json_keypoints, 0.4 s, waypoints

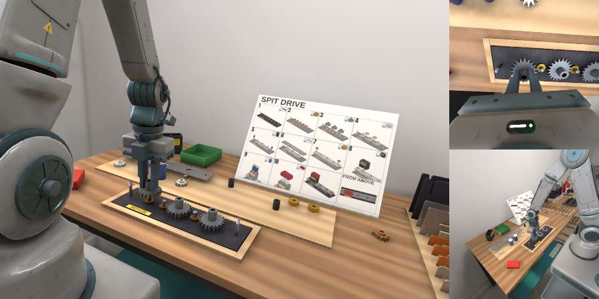R 393 86 916, 0 0 -100, 14 -99 0, 19. Base. Camera -69 -311 1220, 87 38 -32, 43 -90 9
{"arm": {"points": [392.3, 86.6, 1036.0, 390.0, 105.6, 915.9, 395.7, 66.6, 916.1]}, "base": [0.0, 0.0, 0.000]}

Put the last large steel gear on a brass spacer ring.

{"arm": {"points": [391.6, 86.6, 1026.1, 389.9, 101.0, 906.1, 394.3, 71.4, 906.2]}}
